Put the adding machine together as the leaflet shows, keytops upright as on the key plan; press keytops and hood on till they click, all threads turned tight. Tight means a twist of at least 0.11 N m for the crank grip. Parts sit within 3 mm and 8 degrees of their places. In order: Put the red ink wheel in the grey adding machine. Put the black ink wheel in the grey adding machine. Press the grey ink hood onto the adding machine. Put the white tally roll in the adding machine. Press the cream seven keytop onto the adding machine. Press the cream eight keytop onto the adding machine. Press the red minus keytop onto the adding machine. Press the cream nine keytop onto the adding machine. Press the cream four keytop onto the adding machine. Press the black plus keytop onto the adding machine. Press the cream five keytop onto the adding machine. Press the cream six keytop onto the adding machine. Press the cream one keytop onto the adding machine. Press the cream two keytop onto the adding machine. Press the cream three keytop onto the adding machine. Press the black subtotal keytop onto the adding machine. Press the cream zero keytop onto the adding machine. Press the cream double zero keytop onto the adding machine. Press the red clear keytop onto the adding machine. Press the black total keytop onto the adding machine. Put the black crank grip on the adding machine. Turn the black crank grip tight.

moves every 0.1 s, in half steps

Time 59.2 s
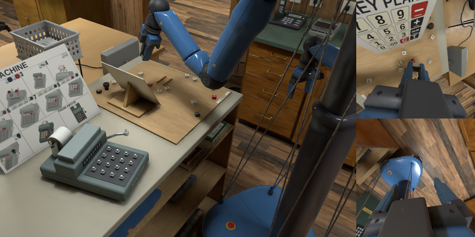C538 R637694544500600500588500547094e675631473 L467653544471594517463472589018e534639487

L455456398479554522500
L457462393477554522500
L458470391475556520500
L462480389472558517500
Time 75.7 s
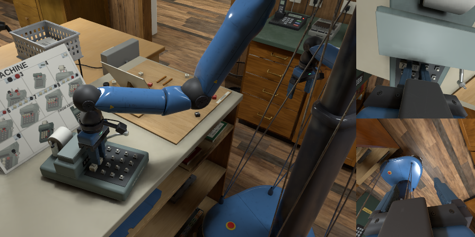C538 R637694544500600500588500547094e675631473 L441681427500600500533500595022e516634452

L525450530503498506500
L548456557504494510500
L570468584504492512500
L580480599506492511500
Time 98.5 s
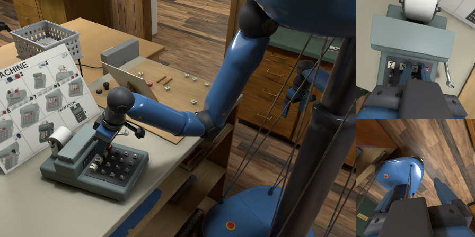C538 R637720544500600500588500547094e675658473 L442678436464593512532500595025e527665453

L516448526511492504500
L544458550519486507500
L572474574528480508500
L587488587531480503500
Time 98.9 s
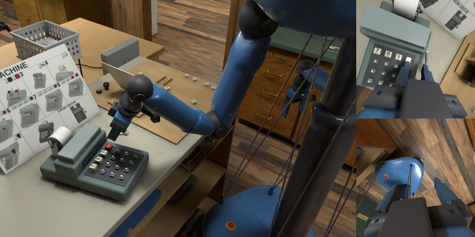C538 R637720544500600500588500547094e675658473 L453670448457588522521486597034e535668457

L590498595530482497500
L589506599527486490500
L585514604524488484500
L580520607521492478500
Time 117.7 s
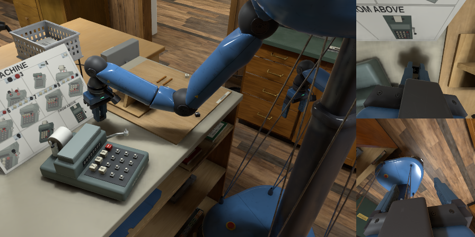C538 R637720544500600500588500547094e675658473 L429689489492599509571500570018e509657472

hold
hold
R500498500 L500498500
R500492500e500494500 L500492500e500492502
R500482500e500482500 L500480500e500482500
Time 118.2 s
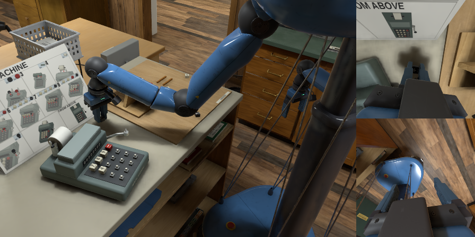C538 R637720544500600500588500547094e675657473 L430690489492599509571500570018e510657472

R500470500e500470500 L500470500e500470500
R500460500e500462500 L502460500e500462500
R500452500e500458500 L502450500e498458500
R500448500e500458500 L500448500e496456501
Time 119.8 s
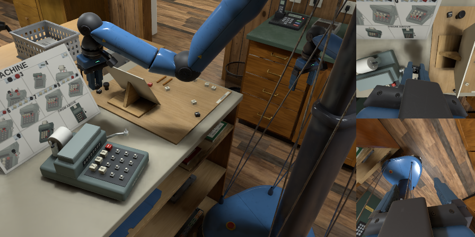C538 R637682544500600500588500547094e675621473 L430652489492599509571500570018e509621472

R500464500e500458500 L500464500e500460500
R500476500e500462500 L500474500e504464499
R500488500 L500488500
hold
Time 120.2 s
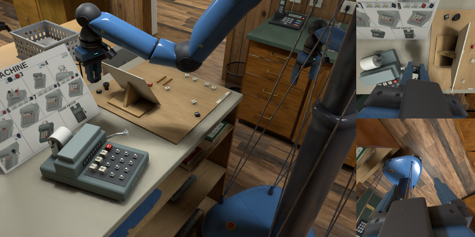C538 R637676544500600500588500547094e675614474 L430647489492599509571500570018e510614472

R500498500
hold
hold
L504498497500502500500
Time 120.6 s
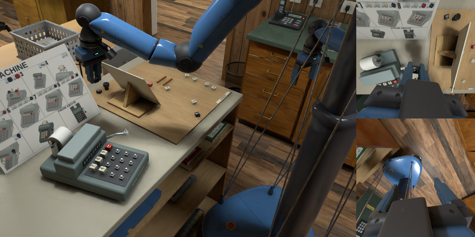C538 R637676544500600500588500547094e675614474 L430647489492599509572500570018e509614472

L511506482500512500500
L521518464502524498500
L533530442504538497500
L542540422506550497500
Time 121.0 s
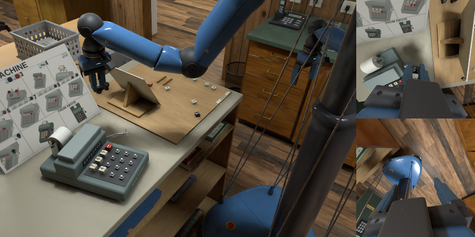C538 R637676544500600500588500547094e675614474 L436652479495599512586498552018e513616468

L549548413506558499500
L551548411508562501500
L550550409508562501500
L548554409508562501500
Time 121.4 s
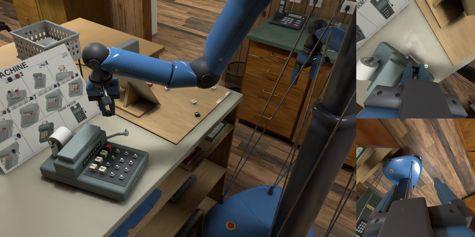C538 R637676544500600500588500547094e675614473 L447663459502598519600496507018e522621461

L543554414511562502500
L536554419511558504500
L524548433507544503500
L515538451502526502500
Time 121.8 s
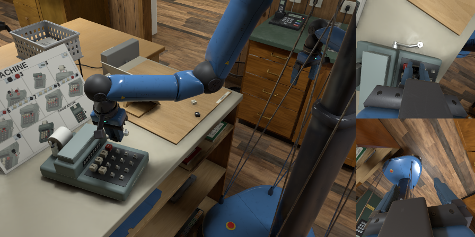C538 R637676544500600500588500547094e675614473 L454674443509597524595499470018e525621455

L506528475500512502500
L501522494
L500514500
L500506502
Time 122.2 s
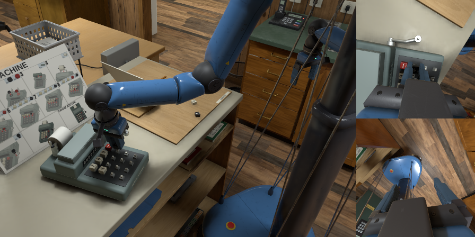C538 R637676544500600500588500547094e675614473 L454679441509597524594500467018e525621454

L500502500
hold
hold
hold
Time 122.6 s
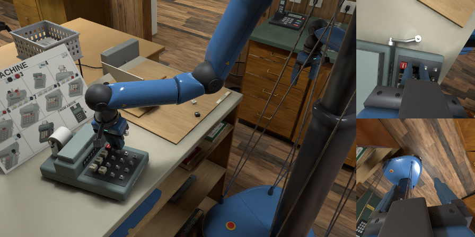C538 R637676544500600500588500547094e675614474 L454679441509597524594500467018e525621454

L500508500
L502516502
L502520502
L502522500
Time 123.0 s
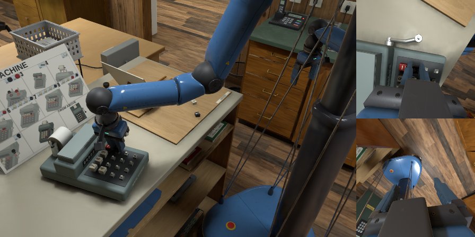C538 R637676544500600500588500547094e675614474 L454682441509597524594500467018e525621454

L502522500
L502524500
L502526500
hold
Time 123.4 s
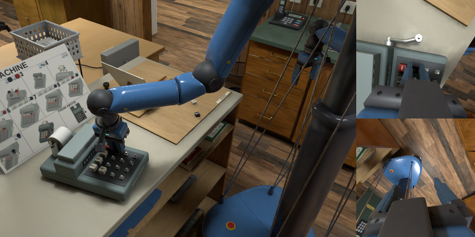C538 R638677544500600500588500547094e675614474 L454683441508597524594501467018e524620453

L502516500500500498500
L502506500
L502500500
L500496498
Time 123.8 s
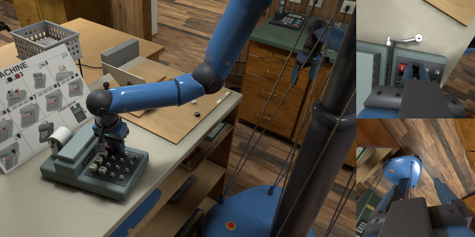C538 R637676544500600500588500547094e675614473 L454683441509597525594500467018e525621454

hold
L500496498
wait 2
L500498498500500500510
L500498498500500500505
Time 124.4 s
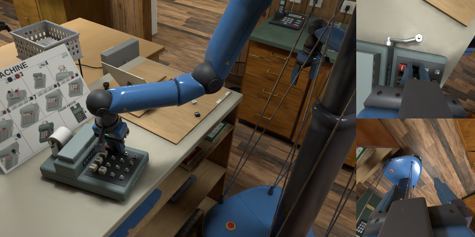C538 R637676544500600500588500547094e675614474 L454683441508597525594500467018e525621453

hold
hold
L498500500
hold
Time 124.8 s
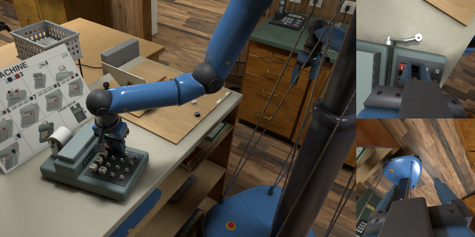C538 R637676544500600500588500547094e675614473 L454683441508597525594500467023e524621453

hold
hold
hold
hold
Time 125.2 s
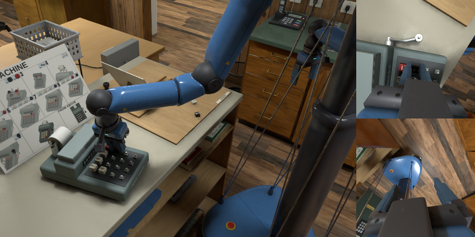C538 R637676544500600500588500547094e675614473 L454683441508597525594500467023e524621453

L500486500
L502472502500500500511
L510456513500504500500
L523446531498508502500
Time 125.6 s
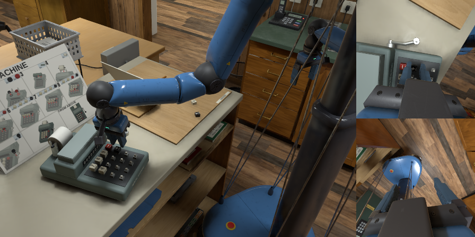C538 R637676544500600500588500547094e675614474 L456676443508597524594500465023e526621454

L544452560499518506500
L564468587499530506500
L575482602499536508500
L577492603497538509500
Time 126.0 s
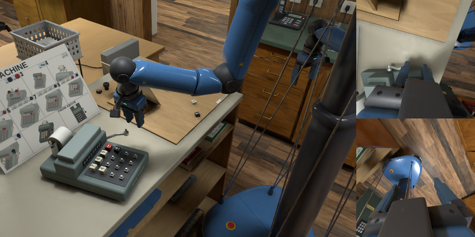C538 R637676544500600500588500547094e675614474 L470669462507598520584505445034e540626462

L577500603497540509500
L577506603499540508500
L575512605499540508500
L575514605499540508500
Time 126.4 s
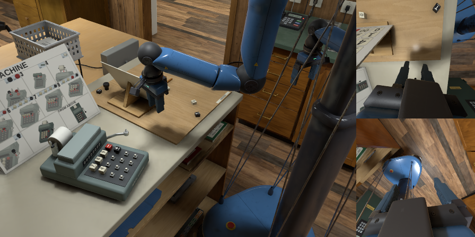C538 R637676544500600500588500547094e675614474 L486671485506599515563508423034e558627465

L575516605499538508500
L573518606497536509500
L572522606497538507500
L572522606497538507500
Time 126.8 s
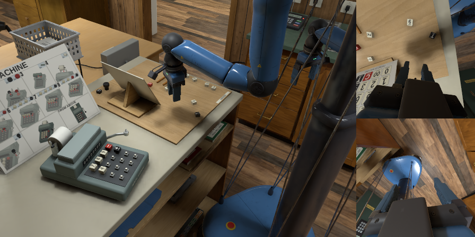C538 R637676544500600500588500547094e675614474 L502675508504599510538508408034e566627460

L571522604497538505500
L572522606499538504500
L570522606499538504500
L570522606497538505500
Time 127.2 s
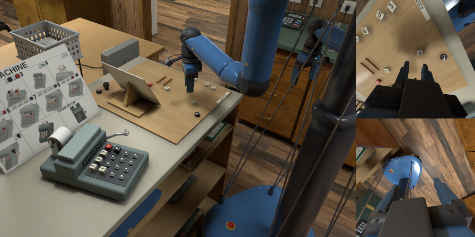C538 R637676544500600500588500547094e675614474 L517680531502600506510506401034e560627460

L572524608494538503500
L572524608494538503500
L569524602496536503500
L563524593498532500500
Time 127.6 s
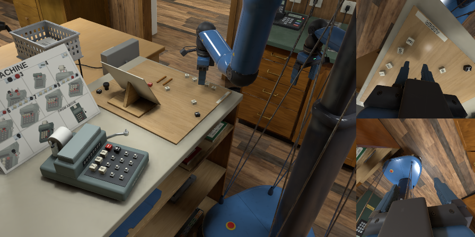C538 R637676544500600500588500547094e675614474 L532685554500600501482501402034e554627474

L550522573498522500500
L534520547500512500500
L518516525
L505510507
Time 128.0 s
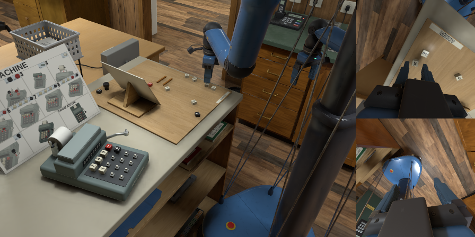C538 R637676544500600500588500547094e675614474 L538689563500600500474500403034e553625484

hold
hold
hold
hold
L498514502498504500500
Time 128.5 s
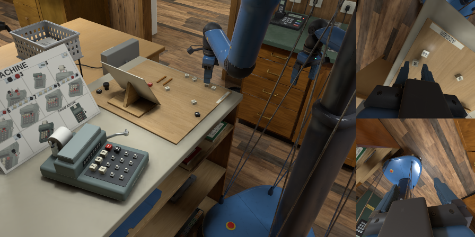C538 R637676544500600500588500547094e675614473 L538689563500600501474500403034e553625484

L498526500498506500500
L498528500500504500500
L500526500
L500518500
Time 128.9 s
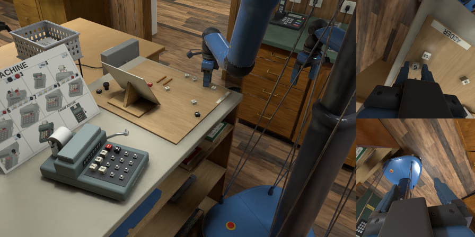C538 R637676544500600500588500547094e675614474 L537695563500600500471500404034e553625486

L500508500
L500502500
hold
L500500500500500500466
hold
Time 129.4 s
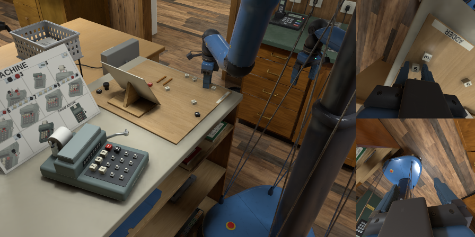C538 R637676544500600500588500547094e675614474 L537697563500600500471500404034e553625486

hold
hold
hold
hold
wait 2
